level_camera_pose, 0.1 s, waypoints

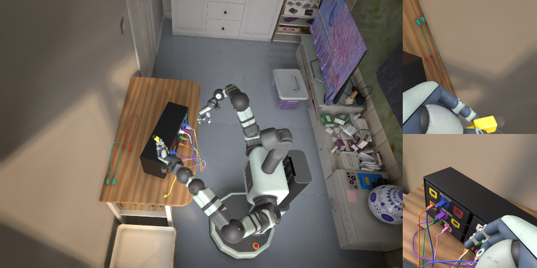R 92 1334 958, 11 85 -51, -97 20 12, 21, tips 13 16 104, 13 63 105, 5 37 62, -8 34 55. L -134 1040 636, -34 -45 83, 53 -82 -22, 4, tips 10 -26 106, 13 -47 107, 5 -38 54, -9 -36 48. Base. Camera 1658, 5 83 55, 100 -5 0
R523834489511585449403520512021t500500500i500500500m500500500r500500500 L466760409466455583553418478004t500500500i500500500m500500500r500500500 B500500500

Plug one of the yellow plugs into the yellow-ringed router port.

R523834489511585449403520513022 L473766413469453583555420475000t503487497i502512496
